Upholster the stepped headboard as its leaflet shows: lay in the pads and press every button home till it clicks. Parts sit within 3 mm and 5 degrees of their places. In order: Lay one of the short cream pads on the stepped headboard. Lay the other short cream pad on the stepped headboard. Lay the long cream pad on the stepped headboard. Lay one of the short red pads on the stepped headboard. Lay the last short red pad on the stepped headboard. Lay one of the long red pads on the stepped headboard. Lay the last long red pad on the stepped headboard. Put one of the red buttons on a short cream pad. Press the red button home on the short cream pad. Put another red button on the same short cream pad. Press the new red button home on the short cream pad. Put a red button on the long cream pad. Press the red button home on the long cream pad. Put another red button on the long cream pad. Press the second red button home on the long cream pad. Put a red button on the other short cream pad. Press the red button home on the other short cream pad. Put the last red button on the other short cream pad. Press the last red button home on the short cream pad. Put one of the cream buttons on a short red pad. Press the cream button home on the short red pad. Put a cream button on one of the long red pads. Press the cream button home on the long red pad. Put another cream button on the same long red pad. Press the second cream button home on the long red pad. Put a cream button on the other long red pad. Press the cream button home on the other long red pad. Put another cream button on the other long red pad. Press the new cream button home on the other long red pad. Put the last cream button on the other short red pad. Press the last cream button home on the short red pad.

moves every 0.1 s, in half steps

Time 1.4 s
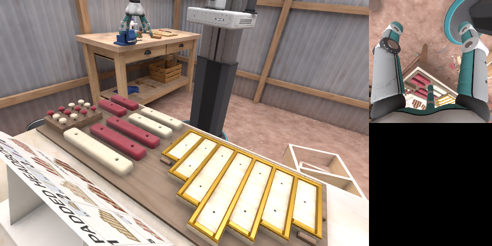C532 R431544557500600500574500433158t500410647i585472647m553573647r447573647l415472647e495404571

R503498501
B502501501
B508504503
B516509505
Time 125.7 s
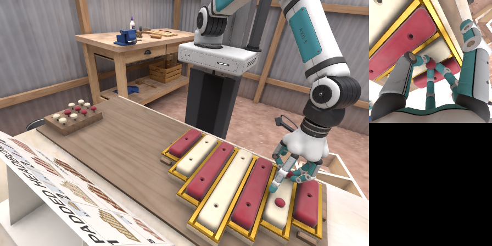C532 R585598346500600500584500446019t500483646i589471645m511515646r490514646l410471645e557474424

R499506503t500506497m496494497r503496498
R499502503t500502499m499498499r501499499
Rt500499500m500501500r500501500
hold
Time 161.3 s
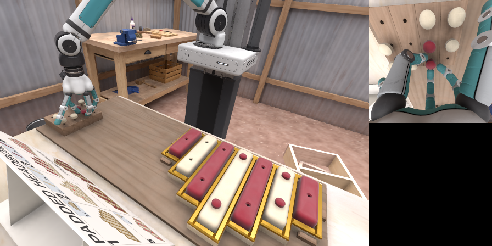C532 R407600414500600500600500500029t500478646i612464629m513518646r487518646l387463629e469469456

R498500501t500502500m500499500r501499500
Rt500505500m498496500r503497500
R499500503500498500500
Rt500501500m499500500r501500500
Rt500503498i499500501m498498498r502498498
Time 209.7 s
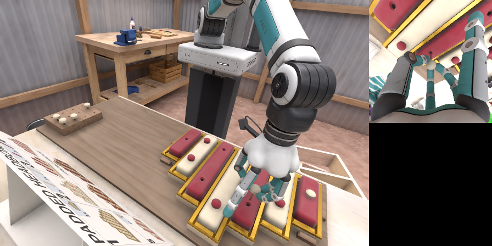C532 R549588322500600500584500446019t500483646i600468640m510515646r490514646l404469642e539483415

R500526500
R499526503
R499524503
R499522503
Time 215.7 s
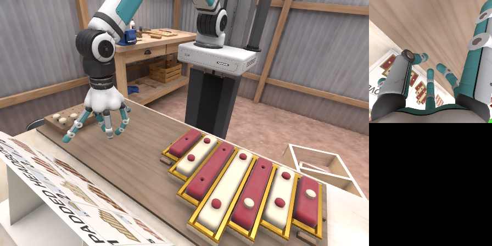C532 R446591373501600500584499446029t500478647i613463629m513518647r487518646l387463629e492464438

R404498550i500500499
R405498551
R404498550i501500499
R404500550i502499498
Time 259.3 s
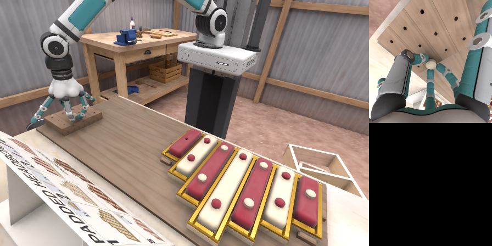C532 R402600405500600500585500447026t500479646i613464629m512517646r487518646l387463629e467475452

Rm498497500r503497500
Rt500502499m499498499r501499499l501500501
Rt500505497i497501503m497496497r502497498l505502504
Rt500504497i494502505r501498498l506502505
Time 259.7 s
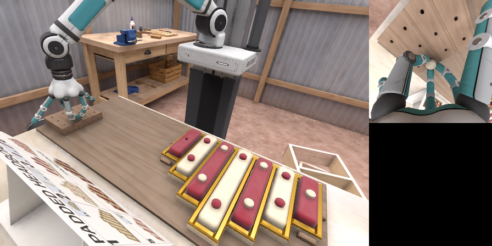C532 R402600405500600500585500447021t500482646i612464630m511515646r489515645l390464632e467475452

Rt500504498i492502507l506502505
Rt500504498i494502505r502498499l506502505
Ri494502505l506502505
Rt500505498i494502504m497496498l506502504
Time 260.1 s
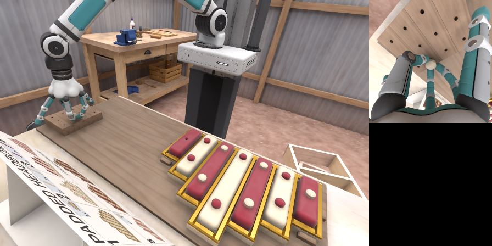C532 R402600405500600500585500447021t500482646i604466637m511515646r489514645l397467637e467475452

R499494503l506502504
R499476503i497501502m497495498l506502504
R501456502i495502503l507502504
R506440501i494502503r502497498l507502504
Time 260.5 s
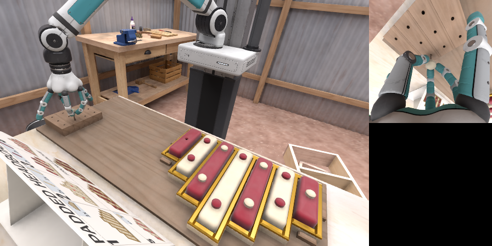C532 R402594405500600500585500447020t500482646i598468641m511515646r489515645l405469642e469472453

R514434500
R548444493i496501502l505502502
R583462485i495502502r502498499
R600480482
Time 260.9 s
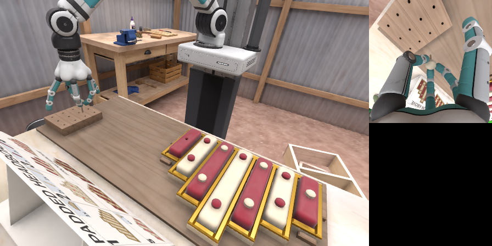C532 R412583403500600500585500447020t500482646i592470644m511515646r489514645l410471645e477461454

R605492483t500506497m497494497r503497499
R607498482t500505498i499500501m498495497r502498499
R607498482
R605498483m497495497
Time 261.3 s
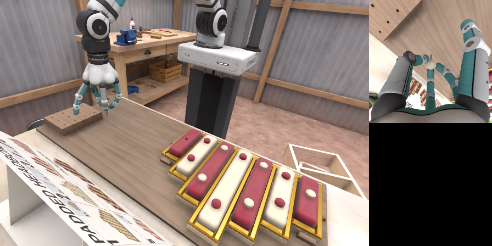C532 R439582398499600500585501447020t500482646i590471645m511515646r490514645l411471645e489452454

R605500483
R605500483
R605498483
R607498482t500506497r502497498
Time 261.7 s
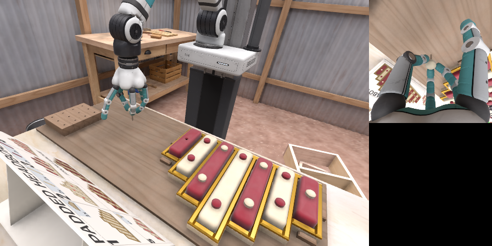C532 R463582394499600500585501447020t500482646i589471645m511515646r490514645l411471645e500446453

R607498482t500507496m496494496r503496497
R605500483t500508495m495493496
R605500483t500508496
R604498481m496493496
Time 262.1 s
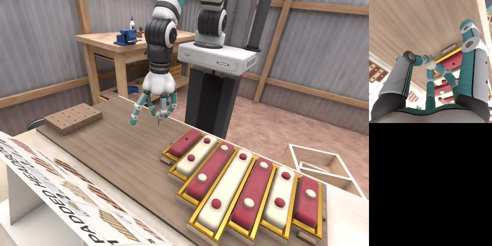C532 R488583389499600500585501447020t500482645i589471645m511515646r490514645l411471645e511443452

R602498482
R595502485
R581504486
R557508490
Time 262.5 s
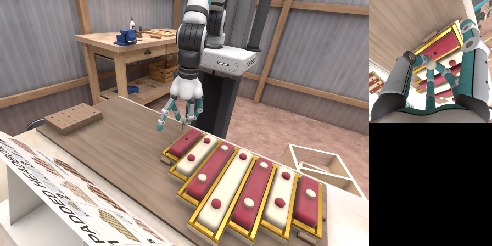C532 R507583386499600500585501447020t500482646i589471645m511515646r490514645l411471645e520442450

R535510495t500506497m497494497r502497499
R514506500t500505497r502498499
Rt500505498m497495498
hold
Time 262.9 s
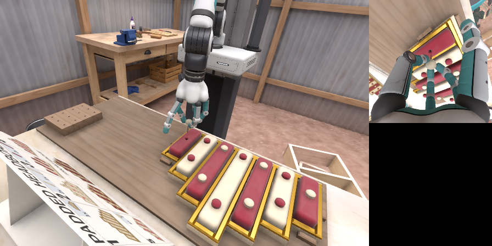C532 R511585385500600500585500447020t500482646i589471645m511515646r490514645l411471645e522443449

hold
R499512498
R498524497
R499528498
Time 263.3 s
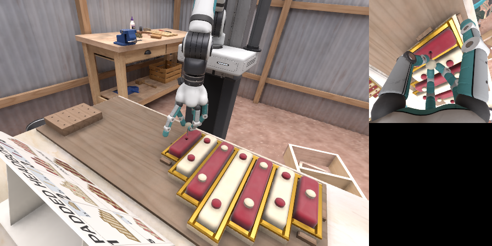C532 R510588385500600500585500447020t500482646i589471645m511515646r490514645l411471645e522445446

R498526501
R498526501
R498526501
R499524503
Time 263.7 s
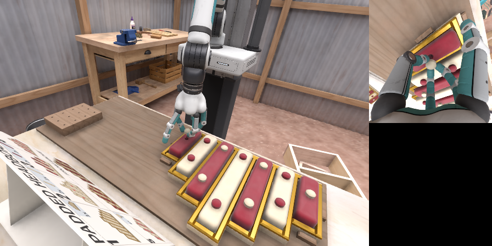C532 R510595384500600500585500447020t500482646i589471645m511515646r490514645l411471645e521448442

R499520503
R499518503
R499514503
R499510503
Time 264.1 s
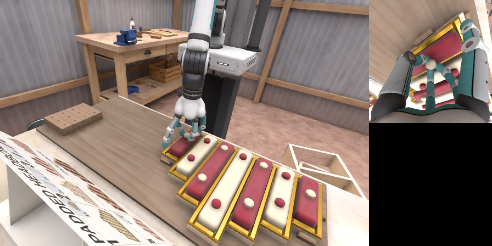C532 R510598384500600500585500447020t500482646i589471645m511515646r490514645l411471645e520450439

R499508503t500504498m498496498r501498499
Rt500501499m499499499r500499499
Rt500499500m500501500r500501500
Rr500501500
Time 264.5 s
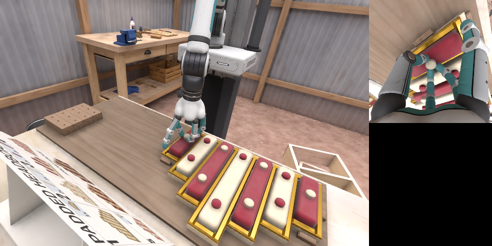C532 R510599385500600500585500447022t500481646i589471645m512516647r489515645l411471645e520451439

Rt500499500m501501500r500501500
Rr499501500
Rt500497500i502499499m502502500r498502500l498499499
hold
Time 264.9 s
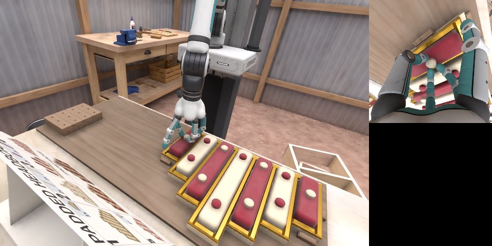C532 R510599385500600500585500447026t500479646i590471645m513517647r488517645l410471644e520451439

Ri512496493l489496494
Rt500499500i515495491m501501500r499502501l487496492
R498496501t500499500i517495488l484495490
R499488503i512496491r499501501l487496491
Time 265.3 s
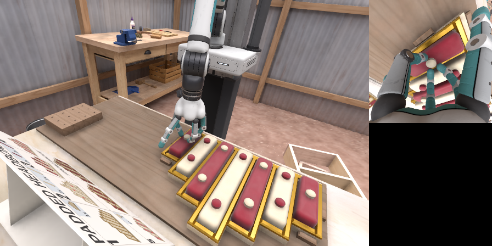C532 R510599385500600500585500447030t500477646i606466635m514519647r487518646l395466635e520451439

R499480506t500501500i509497492m499499500r500500501l490497492
R499480506t500504500m497496500r502497500
R499486503t500504500r503496500l497499497
Rt500504500m497496500r503496500
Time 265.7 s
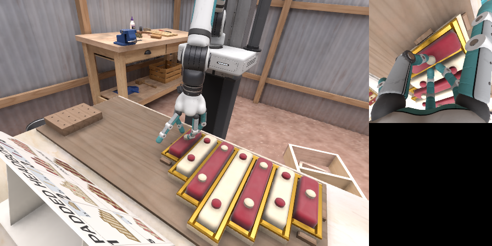C532 R510595385500600500585500447023t500481646i610464632m512515647r489516647l388464629e521449441

Rt500504500m497496500r503496500
R498502501t500504500i503499497r502496500
R498506501t500502499m498498499r501497499l500500501
R499508503t500505497i501500499m496495497r503495497l504501503
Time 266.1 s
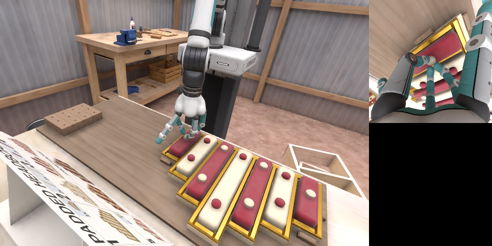C532 R510597385500600500585500447014t500485646i610464632m509512646r491512646l387463629e520449441

R499510503t500500501i503499497m499500500r501500500l501500500
R499510503t500502499i502499498m498498499r502498499
R498512501t500503499i501500499m498498499r502498499l499500499
R499514503i499500501l500500499
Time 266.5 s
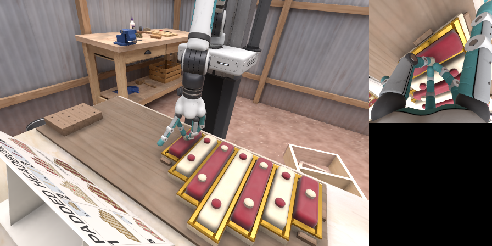C532 R510598385500600500585500447010t500487645i609465633m508511646r493510645l393465634e520450440

R499516503t500502499i498501502l501500500
hold
Ri499500501l498499499
hold
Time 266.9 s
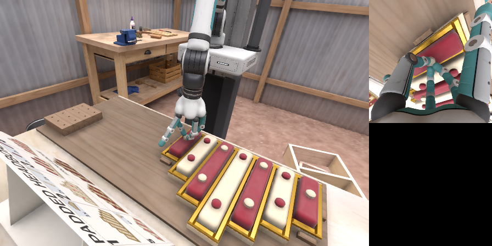C532 R511598385500600500585500447010t500487644i607465634m508511645r493510645l395466637e520450439

hold
R498494504l500500499
R498470504t500501500m498498499l501501501
R493436504m500499499r500499499l500500501
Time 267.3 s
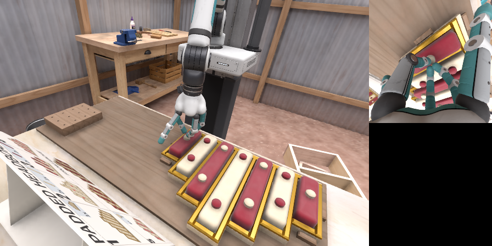C532 R510596385500600500585500447007t500489644i607465635m507509645r493509645l395466636e521448442

R489410509t500495502i503499498m503504501r497504501l496499497
R477404519t500491502i504499496m505508502r495508502l495498496
R462412529t500488502i504499496m507510502r493510502
R443436541t500487501m507510501r493510501
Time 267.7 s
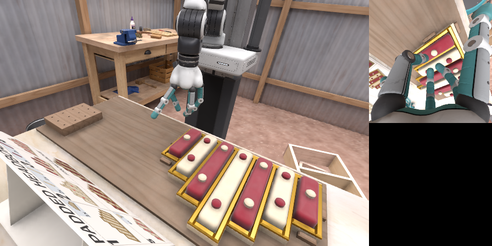C532 R504574390500600499585500447027t500478646i607465634m513517647r487517646l390464632e521438457

R429462552t500487500i506498494m507510500r493510500l497499497
R420482560t500488500i507498494m507510500r493510500l497499497
R418494562t500489500m507510500r493510500
R426498554t500489500i504499496m507510500r493510500
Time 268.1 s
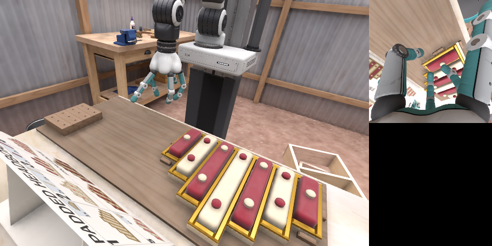C532 R487570403501600500585499447056t500463646i612464630m521529647r479529646l387463629e517435466

R436500545t500489500m507510500r493510500
R454500532t500489500i502499498m507510500r493510500
R471502521t500489500m507510500r493510500
R486500511t500493500
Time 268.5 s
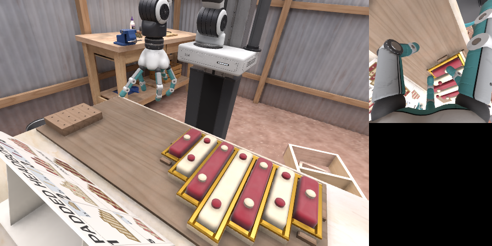C532 R478570409500600500585499447081t500450646i612464630m528539647r472539646l387463629e514434469

R494500506i501500499
hold
hold
hold
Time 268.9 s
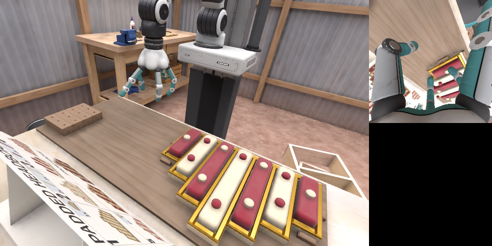C532 R478570409500600500585500447090t500447646i613464629m531543647r469543646l387463629e514434469

hold
hold
hold
hold
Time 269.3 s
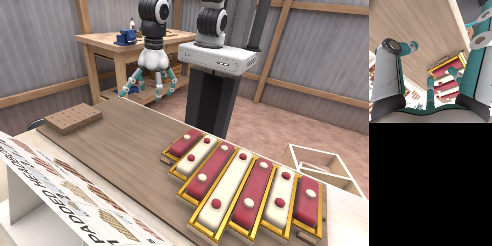C532 R478570409500600500585500447090t500447646i613464629m531543647r469543646l387463629e514434469

done
